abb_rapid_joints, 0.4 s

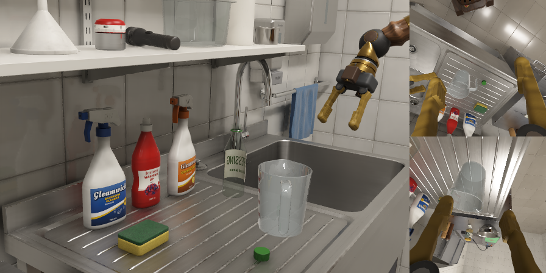R joints 159 -14 -22 106 63 -48 -84, 526 -237 1140, 48 27 -83, -51 86 -2, 69. L joints 152 -15 34 37 -5 -111 34, 434 -8 1336, 0 0 -100, 0 100 0, 100. Torso joints 388. Camera 1030 750 1357, -18 -95 -25, -98 17 3
T_ROB_R: MoveAbsJ [159.2,-14.0,-22.4,106.1,62.9,-48.3,-83.9], vmax, fine, tool0;
T_ROB_R: g_MoveTo 69.4;
T_ROB_L: MoveAbsJ [152.0,-14.6,34.0,37.4,-5.4,-110.6,34.5], vmax, fine, tool0;
T_ROB_L: g_MoveTo 100.0;
Set_torso [387.8];

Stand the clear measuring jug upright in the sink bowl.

T_ROB_R: MoveAbsJ [149.6,-9.2,-9.4,101.8,78.0,-34.3,-101.6], vmax, fine, tool0;
T_ROB_R: g_MoveTo 65.4;
T_ROB_L: MoveAbsJ [151.9,-14.7,34.0,37.2,-5.4,-110.7,34.5], vmax, fine, tool0;
